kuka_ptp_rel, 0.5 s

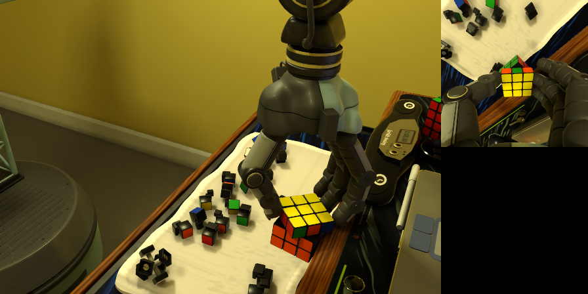R joints 10 66 12 53 -16 61 -38, 958 -97 123, 2 -6 -100, 77 64 -2, 51, tips 0 -33 175, 30 47 178, 0 41 180, -30 47 178. Torso joints 433. Camera 1084 -537 487, -40 74 -53, 88 48 0

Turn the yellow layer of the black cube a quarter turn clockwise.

PTP_REL {A1 -0.08, A2 0.21, A3 -0.30, A4 -0.56, A5 0.67, A6 0.49, A7 1.98}
GRIP(36.1)
